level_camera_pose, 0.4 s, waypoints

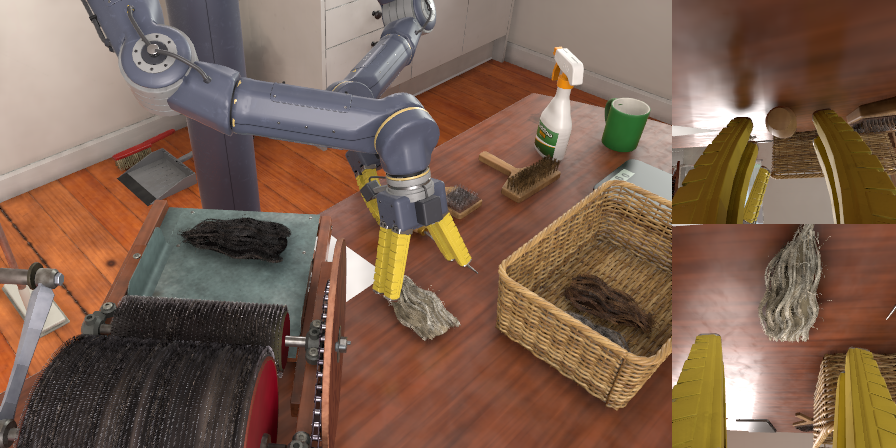R 131 681 688, 18 94 -29, 84 0 55, 110. L 125 743 934, 45 62 -65, 82 0 57, 61. Camera 766, 0 64 77, 100 1 0
R533670422518594471584500555110 L531686484545562435582500557061

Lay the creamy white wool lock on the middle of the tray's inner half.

R534683420518594471584500555097 L529674489544562436583500557101
